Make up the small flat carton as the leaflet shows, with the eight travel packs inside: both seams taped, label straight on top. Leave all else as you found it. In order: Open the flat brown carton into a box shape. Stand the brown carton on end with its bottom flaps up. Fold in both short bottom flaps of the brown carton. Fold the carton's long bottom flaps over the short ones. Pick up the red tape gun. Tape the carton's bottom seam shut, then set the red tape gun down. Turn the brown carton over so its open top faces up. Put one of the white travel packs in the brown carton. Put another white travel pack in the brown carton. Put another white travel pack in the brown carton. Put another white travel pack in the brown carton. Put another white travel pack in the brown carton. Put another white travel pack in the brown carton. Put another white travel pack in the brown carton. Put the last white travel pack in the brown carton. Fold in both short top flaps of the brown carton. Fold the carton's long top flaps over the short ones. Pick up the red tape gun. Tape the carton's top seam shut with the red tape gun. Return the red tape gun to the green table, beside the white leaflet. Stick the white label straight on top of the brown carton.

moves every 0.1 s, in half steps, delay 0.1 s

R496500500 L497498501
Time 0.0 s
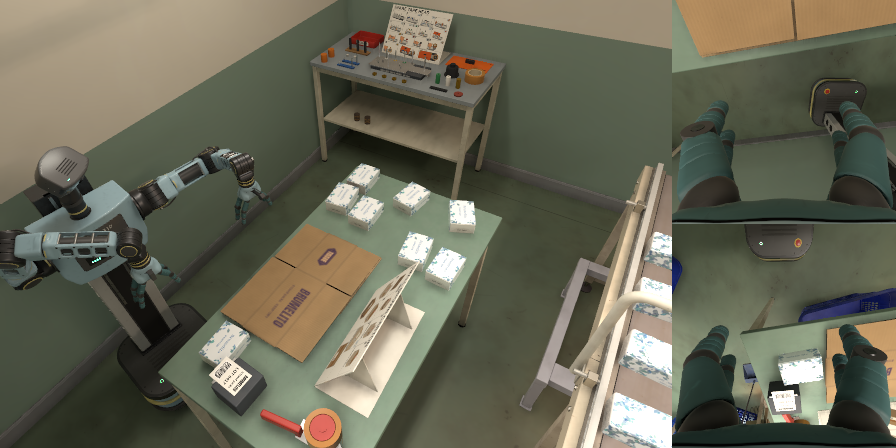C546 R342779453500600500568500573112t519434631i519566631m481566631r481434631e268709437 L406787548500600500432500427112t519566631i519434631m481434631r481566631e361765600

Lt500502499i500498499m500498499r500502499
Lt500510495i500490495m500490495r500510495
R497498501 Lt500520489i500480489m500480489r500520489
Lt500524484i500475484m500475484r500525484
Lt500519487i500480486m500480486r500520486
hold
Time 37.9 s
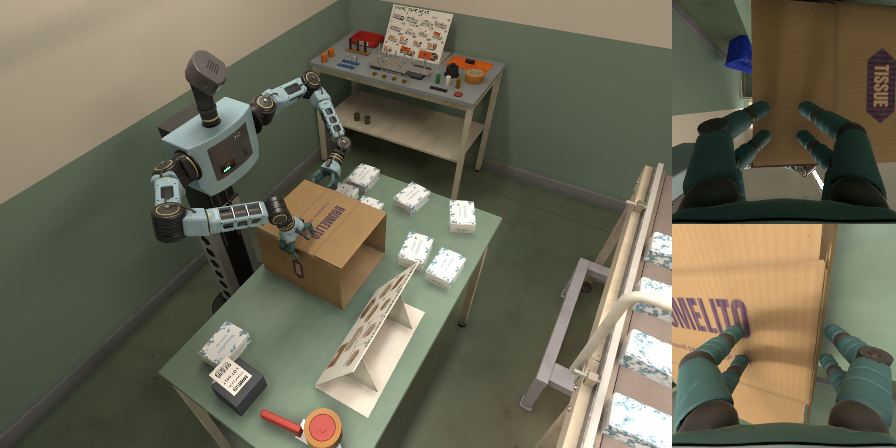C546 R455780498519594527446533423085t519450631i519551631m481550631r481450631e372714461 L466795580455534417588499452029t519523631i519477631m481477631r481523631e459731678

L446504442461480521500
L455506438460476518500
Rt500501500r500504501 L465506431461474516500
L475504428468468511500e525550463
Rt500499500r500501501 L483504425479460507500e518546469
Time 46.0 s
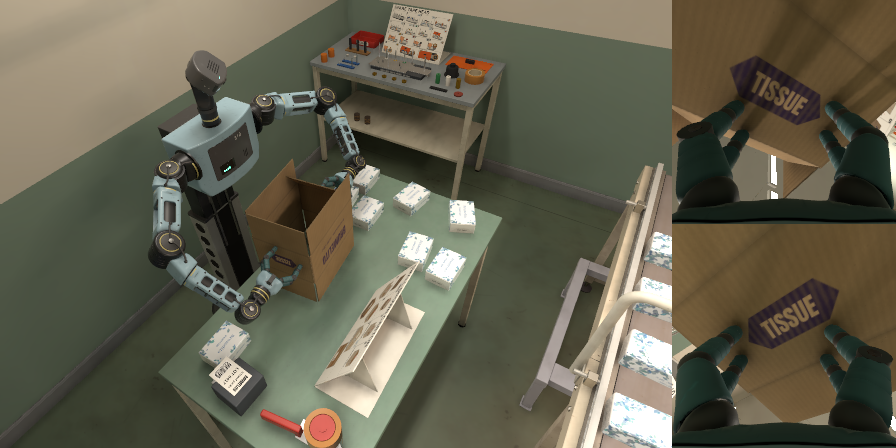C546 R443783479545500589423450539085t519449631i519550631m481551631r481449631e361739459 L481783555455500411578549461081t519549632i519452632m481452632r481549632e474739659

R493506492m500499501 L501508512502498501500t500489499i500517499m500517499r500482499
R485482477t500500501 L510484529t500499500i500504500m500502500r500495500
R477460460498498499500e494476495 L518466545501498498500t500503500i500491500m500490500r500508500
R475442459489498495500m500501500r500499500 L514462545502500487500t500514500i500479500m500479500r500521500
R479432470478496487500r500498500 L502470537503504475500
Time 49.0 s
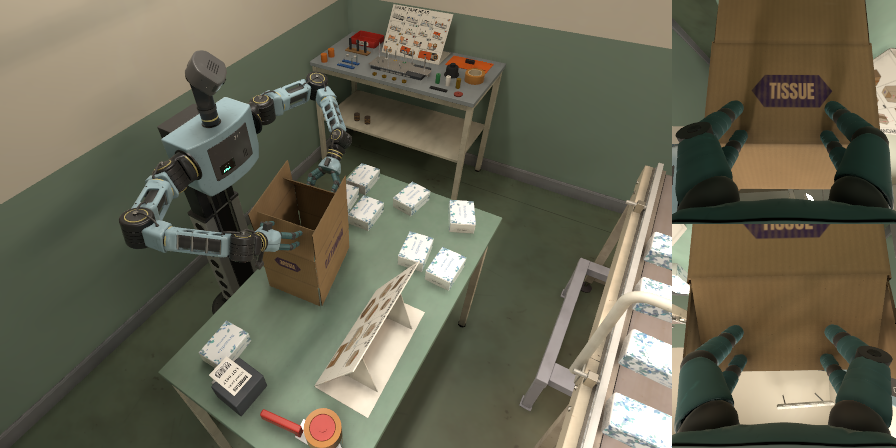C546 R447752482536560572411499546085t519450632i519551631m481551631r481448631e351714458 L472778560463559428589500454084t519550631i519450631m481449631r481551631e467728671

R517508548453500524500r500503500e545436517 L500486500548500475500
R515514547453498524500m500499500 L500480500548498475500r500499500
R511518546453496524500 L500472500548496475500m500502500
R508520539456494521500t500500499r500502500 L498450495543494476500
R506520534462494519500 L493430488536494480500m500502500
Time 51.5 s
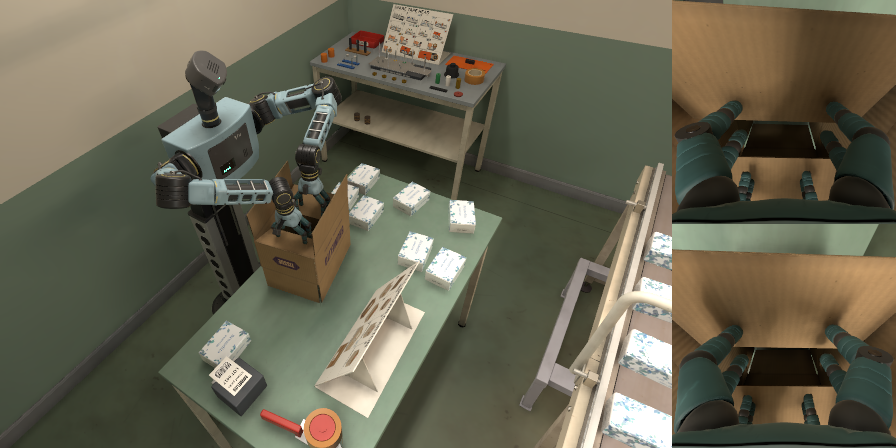C546 R450773502504599513407499536086t519449632i519551631m481551631r481450631e379693472 L464773533496599487593499464099t518559631i519443631m481443631r481556631e481705614

R499384484 L495380506500510500500t500537481i500462482m500468486r500533486
R498368481 L490370506500512500500t500520487i500468478
R500362478 L487386500501522498500t500505496i500486490m500486491r500513492
R502364472e488468516 L482410491502534496500i500499499m500495496
R512370466e498470521 L479434483503544495500i500505503
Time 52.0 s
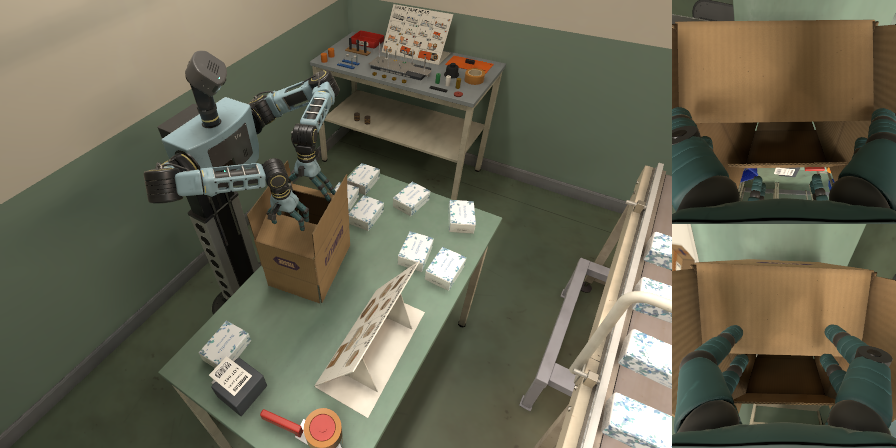C546 R450751498505599513407500537085t519449632i519551631m481551631r481449631e374688472 L463753533495599487590499456112t518590616i519406614m481412618r481588618e479699615

R523382462499500497500 L479450479503548495500
R546412460492502489500 L477464478503550495500i500502501
R570440461483502476500 L477472480504550493500
R594468463476504468500 L476482481504550493500
R607484463472504462500 L474488485504550493500
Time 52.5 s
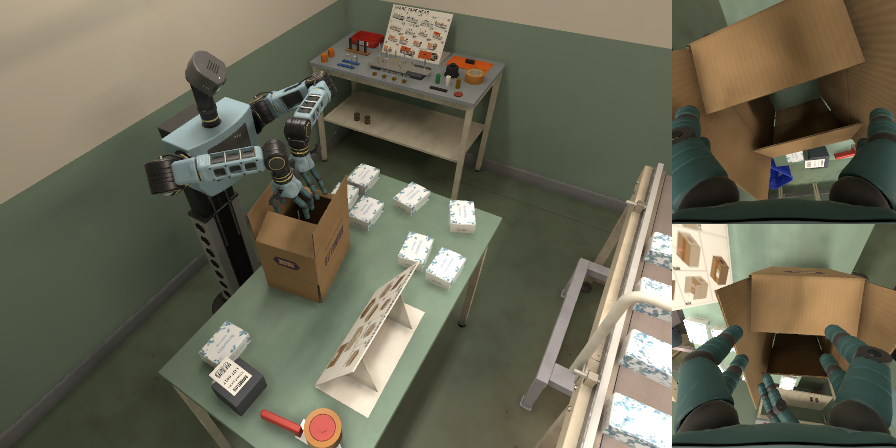C546 R460732490514599506408511537085t519449632i519551631m481551631r481449631e376683477 L459743528496600492568497427112t518589617i519412617m481411617r481589617e476695608

R616494463470506461500 L474494485503550495500
R619498462469506458500 L476496486501550494500
R620500463469504458500e550506529 L475500488501550494500
R612500466471504459500e548508530 L474502489501552494500
R582498478477502469500 L473502491503552495500e490500475
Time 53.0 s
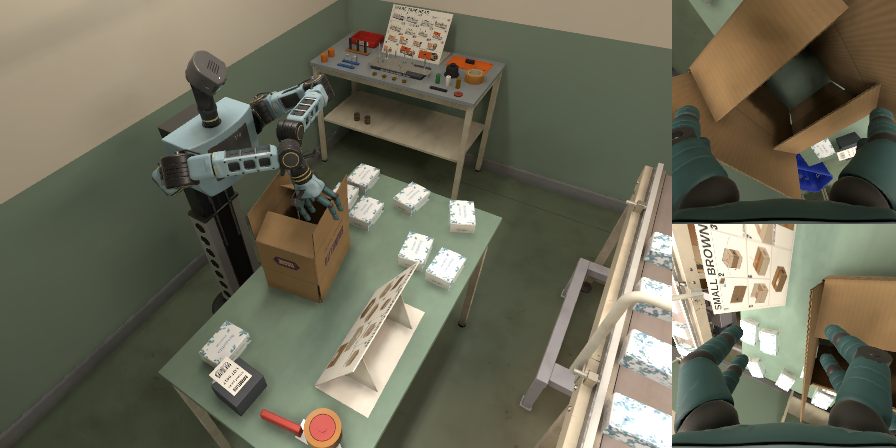C546 R482732482536592489415538536085t519449632i519551631m481551631r481449631e384684481 L455743525498600494542496409112t518589617i519412617m481411617r481589617e475696603

R546500487487502480500 L473504491503550495500
R518498495 L472506493503550495500
L470508494501550494500
L468510498502550492500
L469512500502550492500
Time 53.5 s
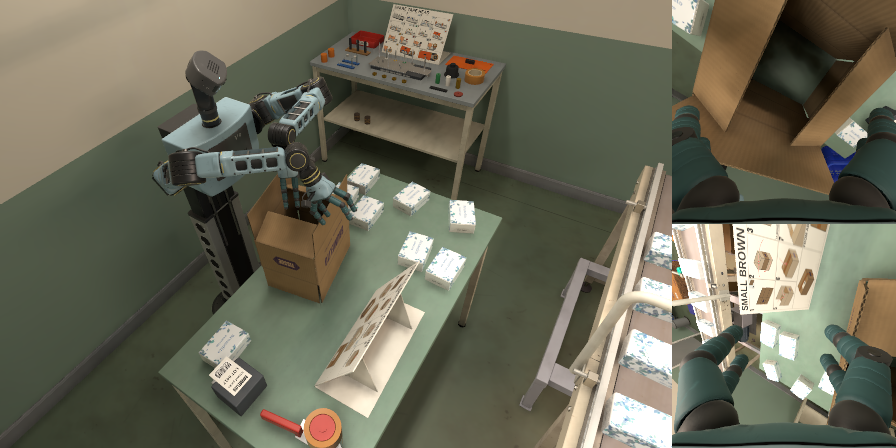C546 R490731480546587481420549533085t519449632i519551631m481551631r481449631e388684484 L450744523500600497508497400112t518589617i519412617m481411617r481589617e473696598

L470512501503550495500
L470512503503552495500
L470512503503550495500
L470512503503548495500
L477510502502534496500
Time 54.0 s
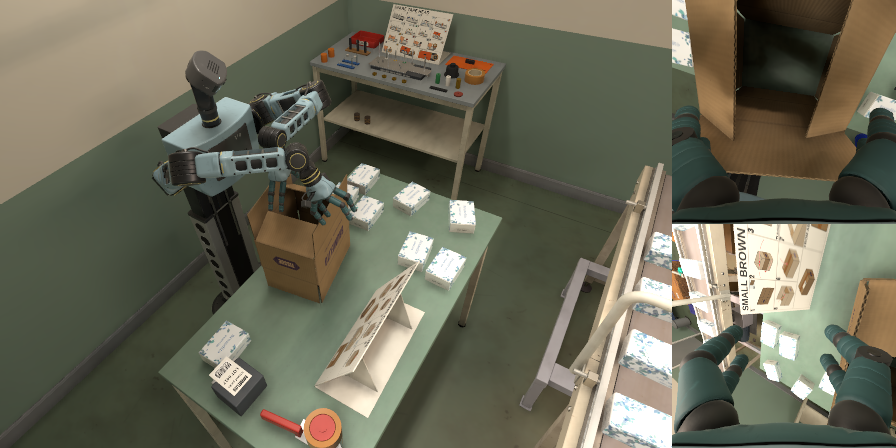C546 R490732480546587481420550533085t519449632i519551631m481551631r481449631e388684484 L444747523504600498470499404112t518589617i519412617m481411617r481589617e472697594

L486506502501520498500
hold
hold
hold
hold
hold
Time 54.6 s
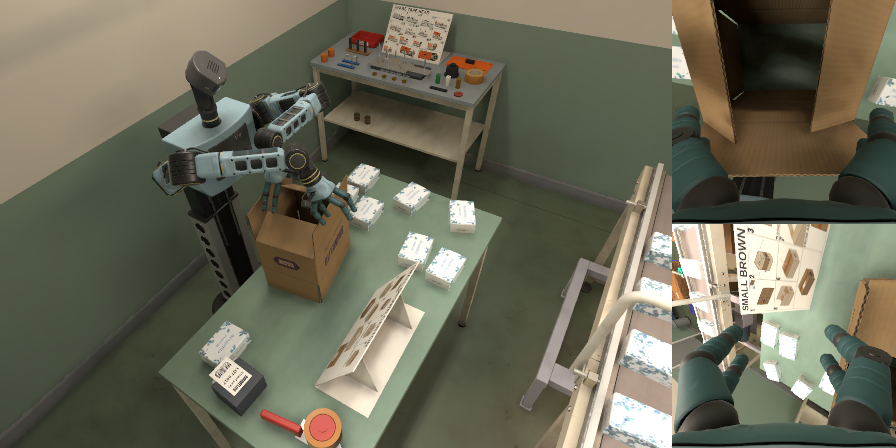C546 R490732480546587481420550533085t519449632i519551631m481551631r481449631e388684484 L442748523504600498462500407112t518589617i519412617m481411617r481589617e471698594

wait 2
R503508512500494500500 L496532503500494500500
R506518519500490500500 L494564504500490500500
R506536519 L494588504
R505548513 L494594504
R501540507 L496592503
R498524504 L496588503
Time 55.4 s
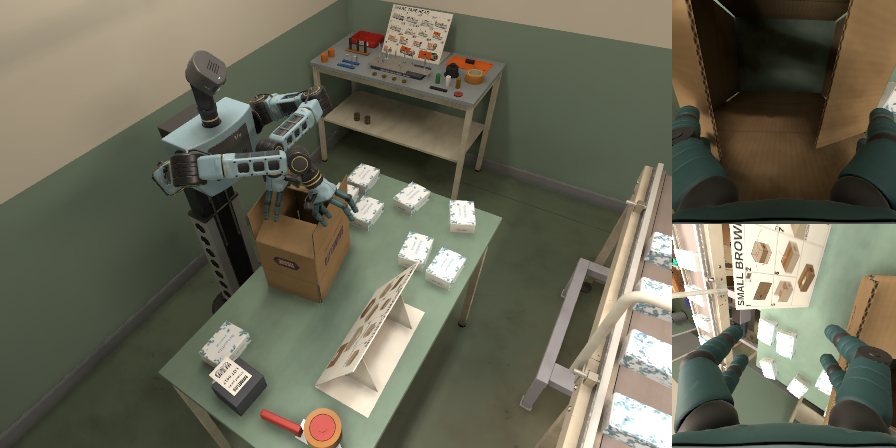C546 R491737482547587483418550530085t519449632i519551631m481551631r481449631e389686483 L441761523505600498466500406112t518589617i519412617m481411617r481589617e473704592

L496576503e505526494
R493502505 L498564504
R474498512 L498546504t501499501
R454496517 Lm500502501r500498502
R436500522 Lt501498501r500497502
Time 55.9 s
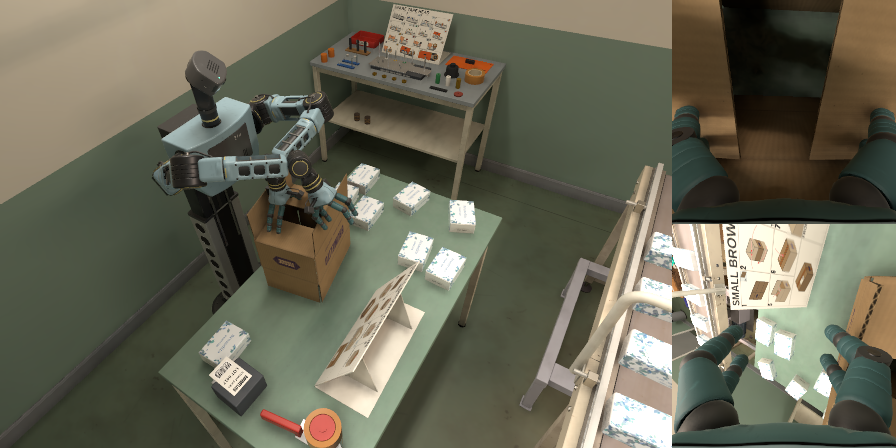C546 R490739483547587483419550530085t519449632i519551631m481550631r481449631e387685482 L441773523504600498466499406112t518590617i519412617m481410616r481591616e474707591

R426508524 Lt500499501i500501501m500502502r500498502
R425520526 Lt500496503i500507505m500507505r500492506
R428530525t500504500i500495500m500496500r500506500 Lt500492505i500513508m500513508r500486509
R435542524503498508500t500510500i500489500m500490500r500512500e466492488 Lt500491506i500513508m500514509r500485510
R444550519506498516500t500510500i500490500m500490500r500512500 Lt500493505i500509506m500511507r500487509
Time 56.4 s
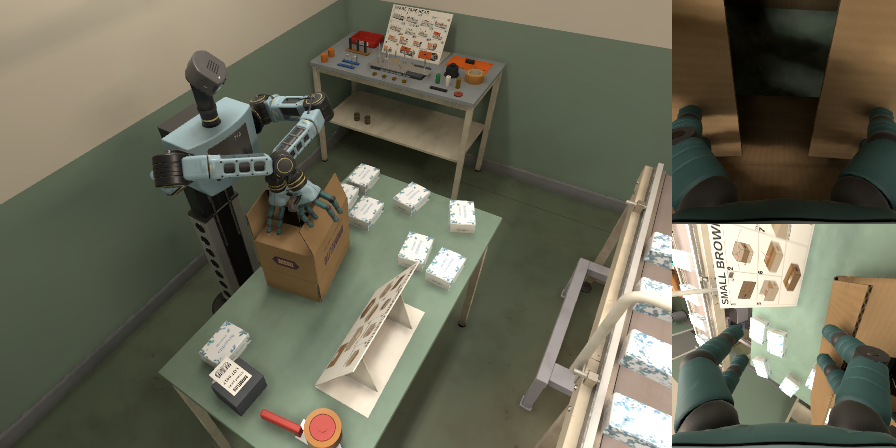C546 R478741487548586483419550530081t519450632i519547632m481546632r481450631e378682479 L441774524504600497466499406112t519588618i519415620m481413618r481590616e474708592

R459558516511498528500t500510500i500497500m500496500r500511500 Lt500498502i500502502m500504503r500493506
R471560510513500537500t500504500i500500499r500503500 L502504501501498498500t500501500i500497499m500499500r500497503
R483558507516500545500t500502499i500497499m500498499r500504499 Lt500503498i500495497m500497498r500499500
R490556506516500550500t500496500i500506500m500507500r500495500 Li500495497m500497498r500499500
R496556505517498551500t500496500i500509500m500511500 Lt500504497i500494496m500495497r500501499
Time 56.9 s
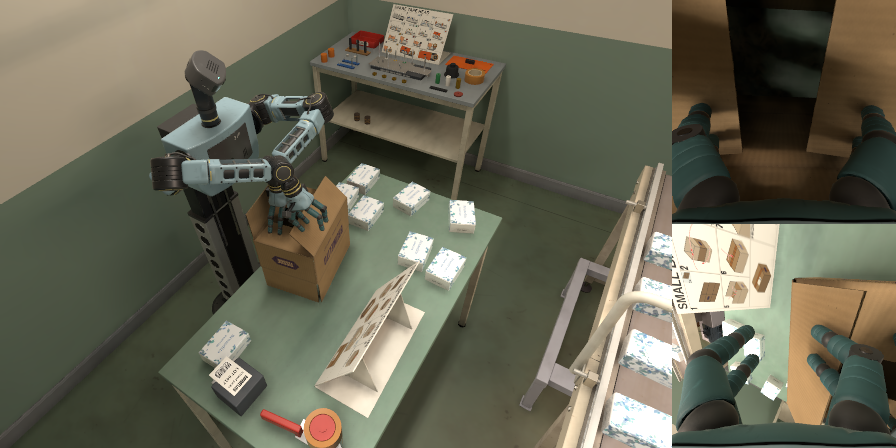C546 R469752490528595490410530533056t519462631i519533631m481533631r481463631e382686478 L441774523504600498466499406112t519585620i519418623m481418622r481586620e474708591

R499558502517500551500i500512500m500514500 L501494503t500506495i500492494m500492494r500505496
R502562501518500549500t500495500i500516500m500517499r500494500 L503456504502500501500t500508494i500490492m500490492r500508494
R502564501518500549500i500515500m500517499r500495500 L503412504m500492493
R502568501517498548500t500495500i500514499m500516499r500494500 L503376504503500504500m500494495r500505496
R501568503516498545500i500510499m500512499 L503360504502500505500m500496497r500502498
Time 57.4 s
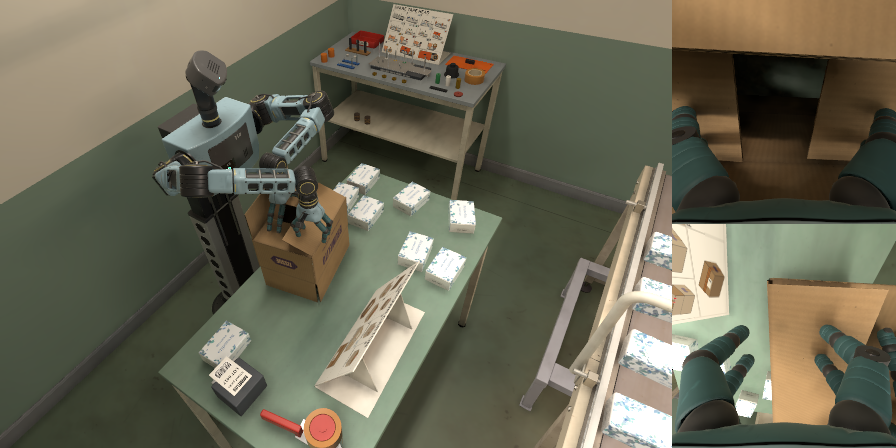C546 R469763490493600502406493534079t519455631i519550631m481549631r481455631e398698483 L442767524504600498467500406112t519594614i519407614m481409615r481593614e474704593

R500554504511500532500i500505499 L501358507504500506500m500498498
R499534506506500519500i500499500m500502500 L495364511504500506500r500500501
Ri500495501m500499501 L464394524
Ri500493502m500496501 L429430541
Ri500491502m500494501 L399464557
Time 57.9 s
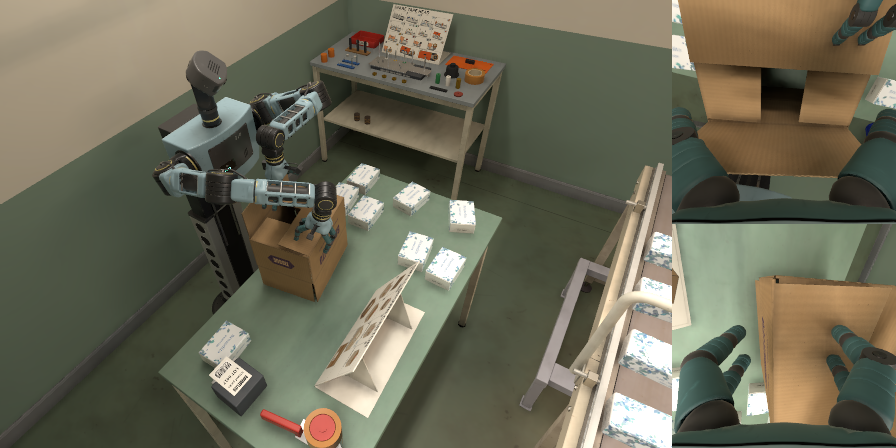C546 R468771490475596509409473533088t519452631i519557630m481558630r481452631e406706488 L440742525500600500467500406112t519594613i519406613m481408615r481594613e471695595

Ri500490501m500493501 L387486563
Ri500490501m500493501 L402512555
Ri500491501m500493501 L429538541e495496496
Ri500492501m500494501 L459564525501500503500
Ri500493501m500495501 L488576512
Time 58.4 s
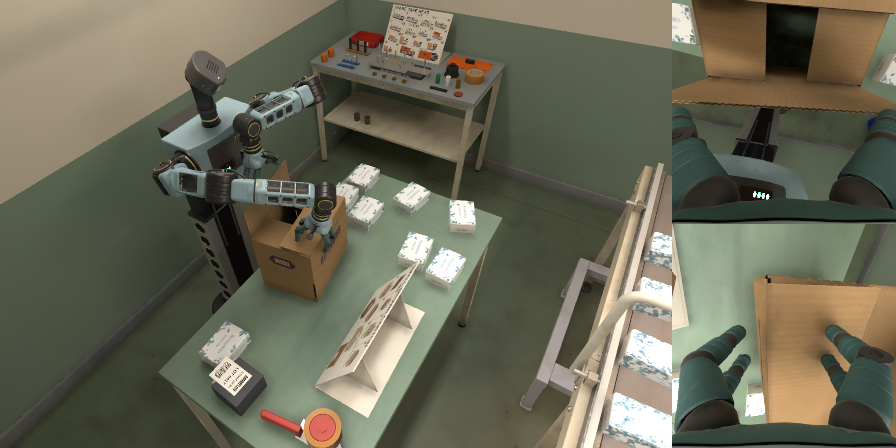C546 R468771490474596509409473532081t519452631i519550631m481550631r481452631e406707488 L422743535501600500467500406112t519594613i519406613m481408615r481594613e469692595

Ri500493501m500495501 L521558499
L549532486
Rm500496500 L570516479
Ri500496500 L579516474
Ri500498500m500499500 L581526475
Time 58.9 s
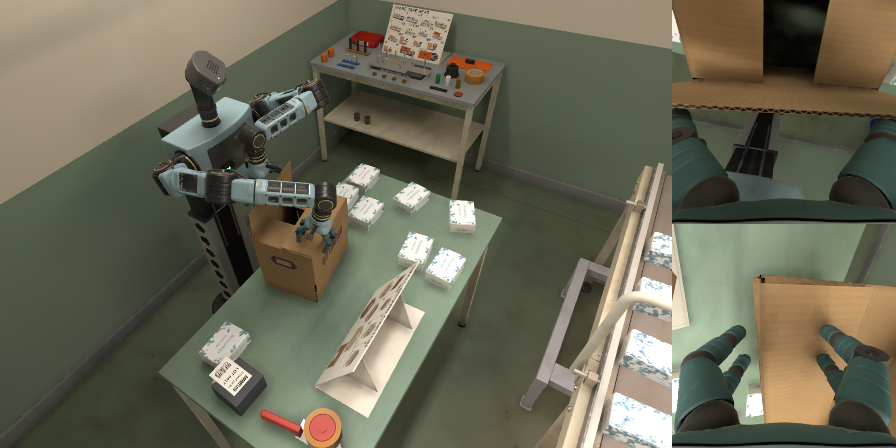C546 R468771490475596509409473533076t519452631i519544631m481545631r481452631e406707489 L428751533499600500466500406112t518595613i519406613m481408615r481594613e472697596

Ri500501500m500501500 L579536476
Ri500502500 L569552478t502497502
Ri500504500m500502500 L558566482t502496503
Ri500504500m500502500r500502500 L545578486t503495504
Ri500505500m500503500 L530580493
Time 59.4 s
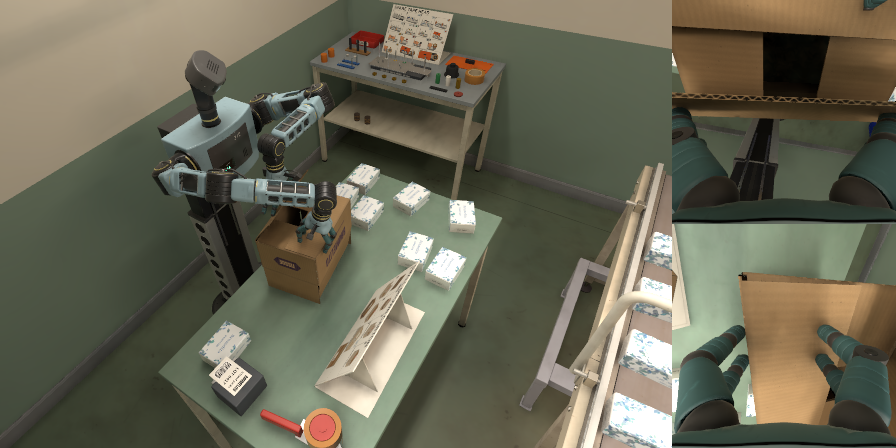C546 R468771490475596508409473533075t519452631i519543631m481545631r481451631e406707489 L440758529499600499465498406112t517594613i519406613m481408615r481594613e475702598

Ri500505500r500501500 L517562497
Ri500504500 L508538502t501500500
Ri500503500 Lt501501499
Lt500501499
hold
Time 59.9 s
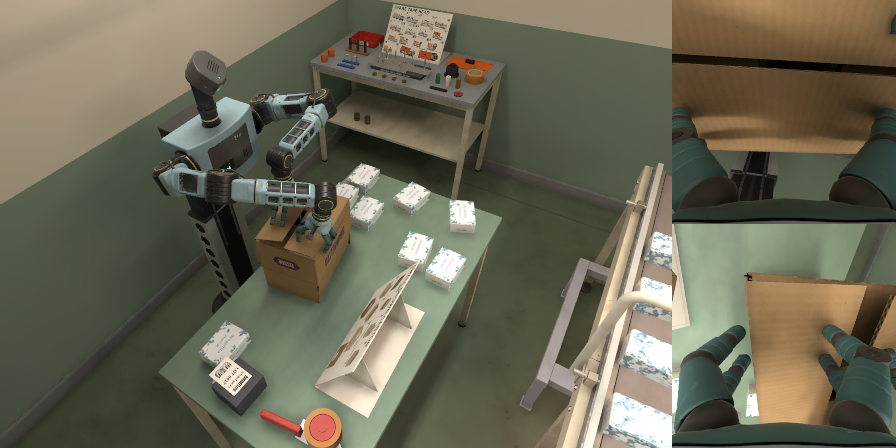C546 R468771490475596509409473533080t519452631i519548631m481549631r481452631e406706488 L445768527500600499466499406112t519593614i519406613m481408615r481594613e477707597

hold
R499474502496500489500 L498472504t500501499
R499444502494500481500 L498438504
R496414503490500471500m500499500 L497402501e485454504
R494398504488500465500i500499500 L497380501t500493504i500507505m500507504r500494504
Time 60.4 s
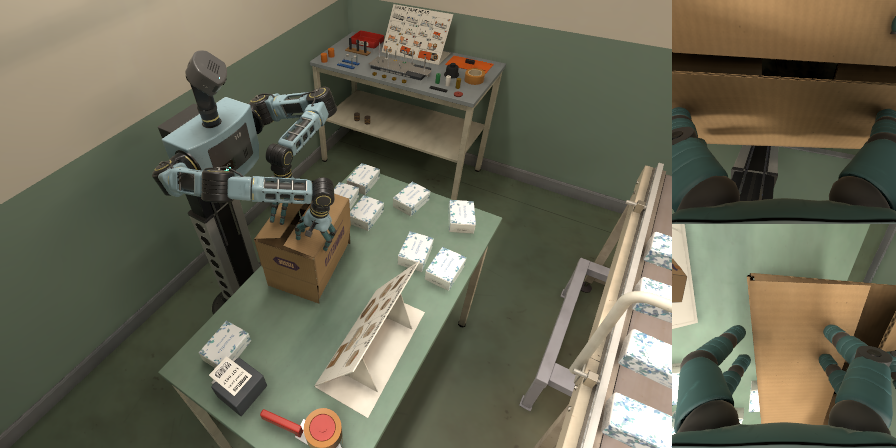C546 R469766490480598507408479533081t519452631i519549631m481549631r481452631e404703487 L445763528500600499466499406112t519593614i519406613m481409615r481594613e477706598

R492388503486500460500m500499500e427416480 L495364502t500487509i500513509m500513509r500487508
R490382502486500460500t500505500i500494500m500494500r500506500e425420485 L495356502t500487508i500513508m500513508
R484378497489500463500t500511500i500488500m500488500r500512500e425430490 L495350502t500488508i500513508m500512508r500489506
R476378490492500471500t500511500i500488500m500488500r500512500 L495356502t500489507i500511507m500509506r500489507
R460386481t500510500i500489500m500490500r500510500 L494392504t500487507i500512507m500514507r500489507
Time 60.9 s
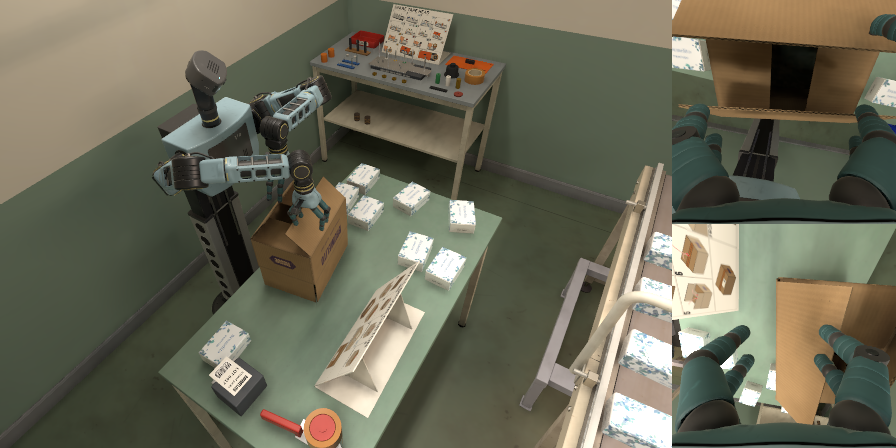C546 R467742489508600497406508534063t519461632i519540631m481539631r481461631e387685482 L445734527500600499467499406112t519575626i519422624m481424626r481579623e471693598

R445398471497500492500t500508499i500486499m500486499r500514499 Lt500488505i500512507m500513505r500488507
R423428462t500503500i500496500m500496500r500503500 L496472503t500495503i500511505m500506503r500488505
R402456459t500511498i500484497m500484497r500516497 Lt500496501i500504502m500503501r500496502
R385474457t500499500i500502500m500503500r500497500 Li500503501m500502501r500498502
R383482461 Lt500494502i500511503m500511503r500488504
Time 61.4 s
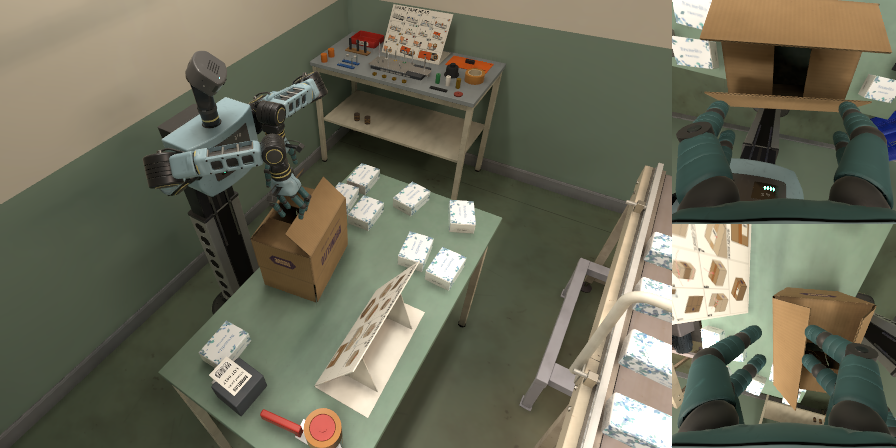C546 R453728482512599496407513534038t519472630i519526630m481525630r481475630e370681477 L445726527500600500467500406112t519564631i519434630m481435631r481567630e469690598

R410488474 Lt500499500i500503501m500502501r500496501
R446494487
Lt500502499m500497499
hold
hold
